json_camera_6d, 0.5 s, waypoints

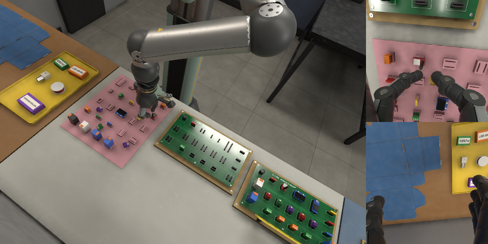R -668 -461 658, -13 53 84, 82 54 -21, 126, tips 0 -75 145, 23 74 147, 0 74 147, -23 74 147. L -120 -39 791, -8 46 88, -53 73 -43, 12, tips 0 15 145, 23 -98 133, 0 -14 147, -23 -99 132. Base. Camera 728, 13 -53 -84
{"right": {"position": [-0.668, -0.461, 0.658], "rotation": [0.562, -0.656, 0.504, 0.816, 0.537, -0.212], "gripper": 0.126, "thumb": [0.000, -0.075, 0.145], "index": [0.023, 0.074, 0.147], "middle": [0.000, 0.074, 0.147], "ring": [-0.023, 0.074, 0.147]}, "left": {"position": [-0.120, -0.039, 0.791], "rotation": [0.844, 0.501, -0.191, -0.531, 0.731, -0.429], "gripper": 0.012, "thumb": [0.000, 0.015, 0.145], "index": [0.023, -0.098, 0.133], "middle": [0.000, -0.014, 0.147], "ring": [-0.023, -0.099, 0.132]}, "base": [0.000, 0.000, 0.000]}

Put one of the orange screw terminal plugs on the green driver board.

{"right": {"position": [-0.669, -0.461, 0.659], "rotation": [0.562, -0.656, 0.503, 0.816, 0.537, -0.213], "gripper": 0.126, "thumb": [0.000, -0.075, 0.145], "index": [0.023, 0.074, 0.147], "middle": [0.000, 0.074, 0.147], "ring": [-0.023, 0.074, 0.147]}, "left": {"position": [-0.314, -0.069, 0.781], "rotation": [0.844, 0.502, -0.189, -0.529, 0.722, -0.446], "gripper": 0.012, "thumb": [0.000, 0.015, 0.145], "index": [0.023, -0.103, 0.129], "middle": [0.000, -0.014, 0.146], "ring": [-0.023, -0.102, 0.130]}, "base": [0.000, 0.000, 0.000]}
